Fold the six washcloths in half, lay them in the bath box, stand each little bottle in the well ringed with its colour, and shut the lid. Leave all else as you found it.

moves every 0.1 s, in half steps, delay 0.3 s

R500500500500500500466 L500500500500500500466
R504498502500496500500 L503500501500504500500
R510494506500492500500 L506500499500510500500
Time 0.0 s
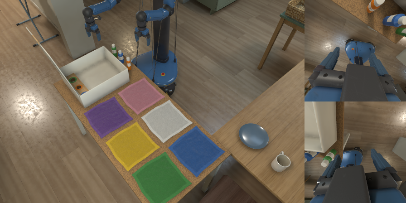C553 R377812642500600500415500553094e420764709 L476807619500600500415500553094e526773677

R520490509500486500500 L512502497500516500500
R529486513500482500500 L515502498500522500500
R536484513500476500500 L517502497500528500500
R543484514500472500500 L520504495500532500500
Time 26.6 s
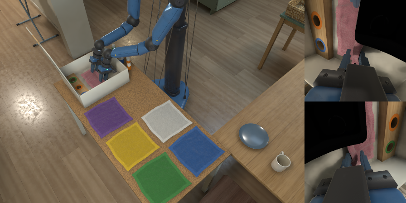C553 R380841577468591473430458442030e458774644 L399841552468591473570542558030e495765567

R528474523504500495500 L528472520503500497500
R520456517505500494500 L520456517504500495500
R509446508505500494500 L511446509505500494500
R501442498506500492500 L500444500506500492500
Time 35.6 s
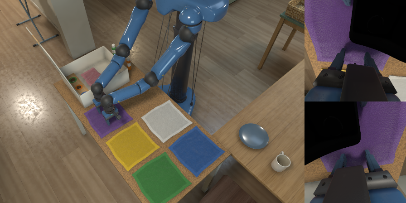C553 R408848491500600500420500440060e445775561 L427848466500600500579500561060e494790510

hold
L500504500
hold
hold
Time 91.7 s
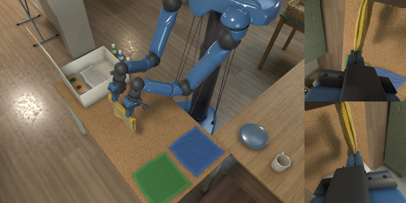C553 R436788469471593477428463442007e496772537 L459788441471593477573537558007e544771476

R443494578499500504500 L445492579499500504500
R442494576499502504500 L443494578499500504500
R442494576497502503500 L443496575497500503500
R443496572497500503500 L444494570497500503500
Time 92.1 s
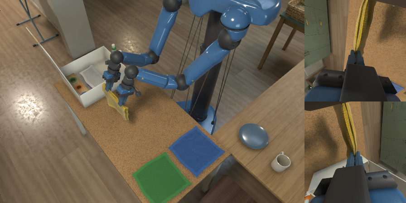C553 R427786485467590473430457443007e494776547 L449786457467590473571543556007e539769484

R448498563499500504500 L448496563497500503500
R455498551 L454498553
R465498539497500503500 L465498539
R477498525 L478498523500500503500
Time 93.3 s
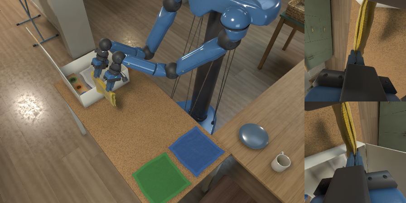C553 R405784511463588471431453445007e487776558 L428785483464588471569547555007e525756496

B500482500
B500473500
B500465500
B500458500
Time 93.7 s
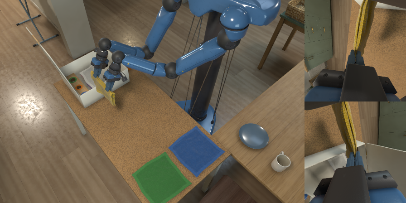C553 R404784512463588471431453444007e486776559 L427785483464588471569547555007e524756497

B500453500
B500450500
B500448500
B500447500
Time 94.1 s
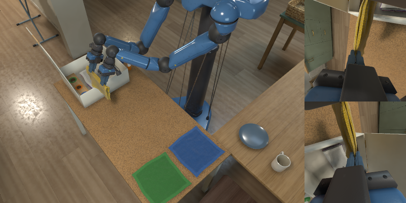C553 R395784523463588471431453444007e477776570 L418785495464588471569547555007e515757509

B500448500
B500450499
B500454499
B500459500
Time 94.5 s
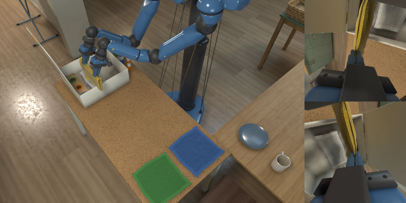C553 R379784544463588471431453445007e462776588 L401785516464588471569547555007e500756527

B500466500
B500474500
B500482500
B500490500
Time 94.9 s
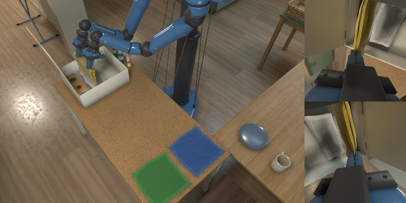C553 R366785560463588470431453445007e449776605 L388785532464588470569547555007e487756543

hold
hold
hold
hold
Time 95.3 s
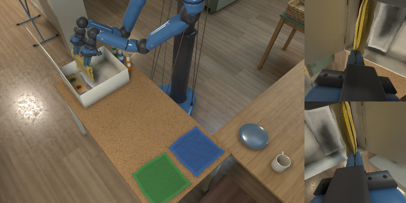C553 R361785566463588470431453445007e444776612 L384785537464588471569547555007e482756550

R499500502
hold
hold
hold
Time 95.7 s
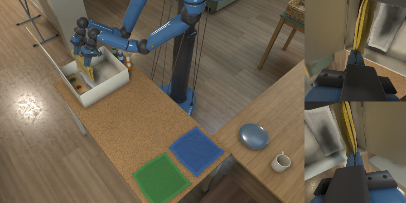C553 R362784564463588471431453445007e444776611 L385785536464588471569547555007e482756550

hold
R498510499500500500500 L498510499500500500500
R497524500501500498500 L496522499501500498500
R494536501503502497500 L493534499503500497500
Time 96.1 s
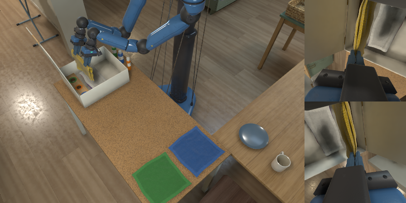C553 R362784565463588471431453445007e444776612 L384785537464588471569547555007e482756550

R493544499503502497500 L494544501503500497500
R496556499503500497500 L496554499503500497500
R498560499503500497500 L498560499
R500556500503500497500 L498556499503500500500
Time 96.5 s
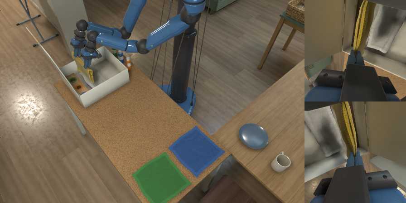C553 R361789565464589472430455444007e444776612 L383789537465589472570545556007e481756550

R500548500 L500550500
R500538500500500500500 L500538500501500498500
R502530501 L502528501
R503520503 L502520501
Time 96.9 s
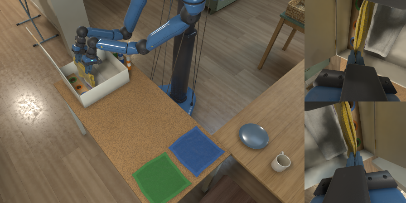C553 R360803564468591474429459443007e446778613 L382803536467591474571542557007e481756549

R505516504500500500500 L505518504
R506520505 L508520506
R511526509 L512524507
R515528513 L517528511
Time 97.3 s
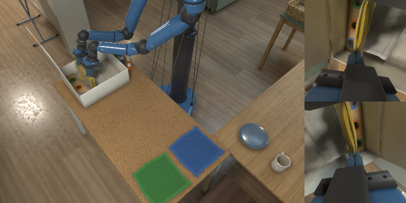C553 R361810565468591474429459443007e448779614 L383810537468591474571541557007e481756549

R521528515 L520530517
R524526518500500500500 L525528520
R526526522 L526524519500500500500
R526526522 L526526519
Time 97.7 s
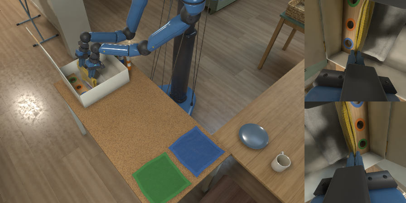C553 R363815567468591474429459443007e451780616 L385815538468591474571541557007e484759550

R526526519 L526526522
R526526519 L526526522499500502500
R525526520499500502500 L526526519
R525524520 L526526519499500502500
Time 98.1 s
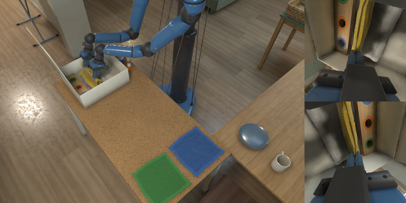C553 R369822571468591474429459443007e458783619 L391822543468591475571541557007e489763551

R526524522 L525522520
R523522519 L523522519
R520518517 L520518517
R515514513 L517514511
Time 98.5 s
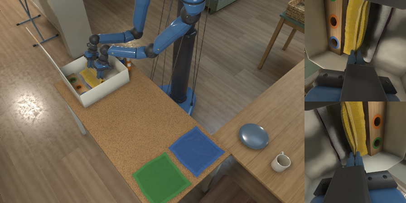C553 R375827576467591474429458443007e465785623 L397828548467591474571542557007e495768553

R512510510 L512510507
R506504505 L506506505
hold
hold
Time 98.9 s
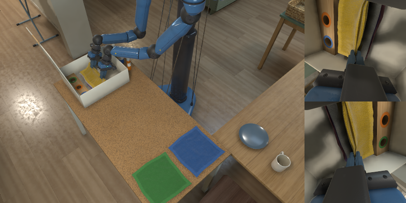C553 R379831579467591474429458443007e470786625 L401831551467591474571542557007e499771554

hold
R500500500499500502523 L501498498500500500523
hold
L500500500
hold
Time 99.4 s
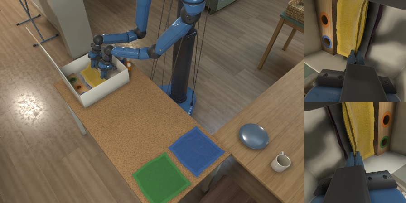C553 R379832579467591474429458443007e471786626 L401832551467591474571542557007e499771554

hold
hold
hold
hold
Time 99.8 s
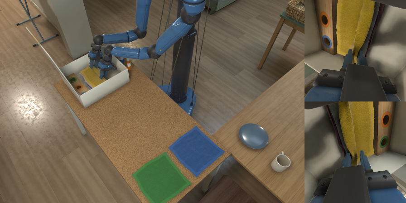C553 R379832580467591473429458443030e472786626 L401832551467591474571542557028e499771554

hold
hold
R507498504 L506498505
R518498513 L520498514
R528486523501500498500 L529486521
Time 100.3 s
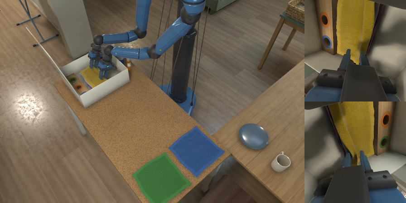C553 R379832580467591473429457443030e472786626 L401832551467591474571542557030e499771554

R534468528504500495500 L534468525503500497500
R527448520505500494500 L526448522505500494500
R511428506506500492500 L512430507506500492500
R499420489506500492500 L499420489508500491500
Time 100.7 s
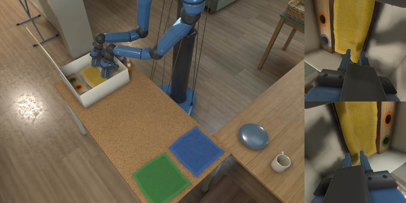C553 R383830583468591474429459443030e475787628 L406830555467591474571542557030e503774555

R496424468508500491500 L494424469508500491500
R502440450508500491500 L504440451505500491500
R517456433506500492500 L518458434504500493500
R534474427504502493500 L533474426505500494500
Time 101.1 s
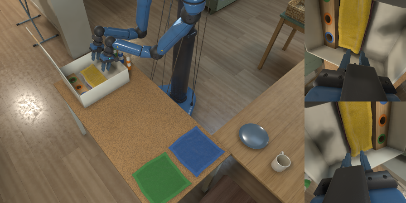C553 R386814583472594478427465442030e472786626 L408814555473594479573535559030e503773555

R549488429502504494500 L547490427505502494500
R558496434503504497500 L555498431504504495500
R560500438503504497500 L559502435503504497500
R563502440502504494500 L560502438501504496500
